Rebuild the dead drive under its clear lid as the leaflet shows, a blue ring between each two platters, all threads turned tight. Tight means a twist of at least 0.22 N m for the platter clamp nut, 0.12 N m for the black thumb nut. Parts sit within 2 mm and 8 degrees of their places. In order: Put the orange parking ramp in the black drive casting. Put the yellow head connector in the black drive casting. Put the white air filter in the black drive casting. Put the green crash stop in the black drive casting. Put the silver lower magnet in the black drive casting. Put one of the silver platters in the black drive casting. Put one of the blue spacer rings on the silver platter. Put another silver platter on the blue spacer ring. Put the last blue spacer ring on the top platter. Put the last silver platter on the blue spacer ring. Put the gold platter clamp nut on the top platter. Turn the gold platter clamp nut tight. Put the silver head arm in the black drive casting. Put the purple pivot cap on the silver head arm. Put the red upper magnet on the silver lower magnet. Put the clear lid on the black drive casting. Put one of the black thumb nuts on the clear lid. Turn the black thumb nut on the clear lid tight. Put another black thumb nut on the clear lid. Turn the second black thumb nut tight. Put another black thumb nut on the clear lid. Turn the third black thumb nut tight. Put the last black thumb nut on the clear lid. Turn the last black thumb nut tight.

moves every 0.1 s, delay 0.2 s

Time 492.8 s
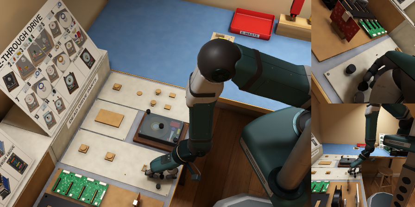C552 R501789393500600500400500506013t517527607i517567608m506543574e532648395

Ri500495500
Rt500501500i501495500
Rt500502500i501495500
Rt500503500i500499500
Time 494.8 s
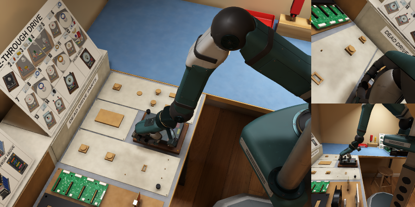C552 R485775426501600500405501530003t518534606i518559608m507543564e540638412

R493505518
R498505508500501500500
hold
R501501501
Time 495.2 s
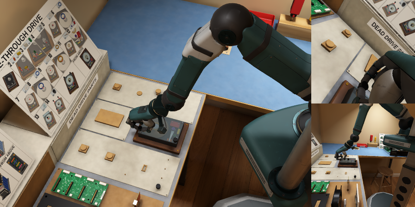C552 R482776435500600500406500535003t518534606i518559608m506544563e540641417

hold
hold
R500502500501499501500
R500504500502498502500
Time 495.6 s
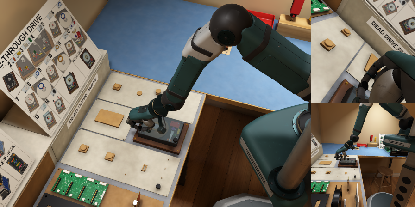C552 R482776435500600500406500535003t518534606i518559608m506544563e540641417

R500506499
R500506499
R500504500
hold
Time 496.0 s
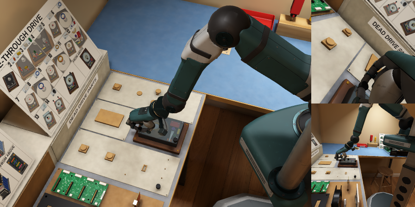C552 R482778435498600502406498534003t518534606i518559608m506544563e539643417

Rt500505498i502492496m500501499
hold
Rt500504499i501494497
Rt500501499i500498499m500499500
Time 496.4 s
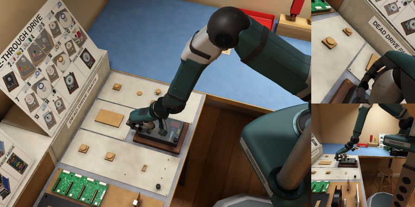C552 R482778435498600502406498534003t518534606i519559608m506545563e539643417

Rt500499500i499501500m500499501
Rt500497500i499503500
Rt500495501i499505500
Rt499484500i498518499m500499505
Rt498481509i497526511m500500506
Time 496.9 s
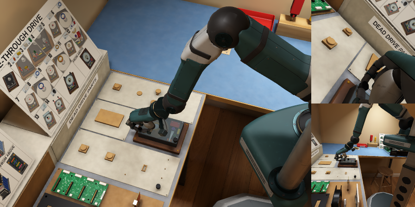C552 R482778435498600502406498534006t518531606i518561608m506544563e539643417

Rt498480516i498522517m500500506
Rt499485516i499511514m500500506
Rt498487511m500500505
Rt498483505i500501501
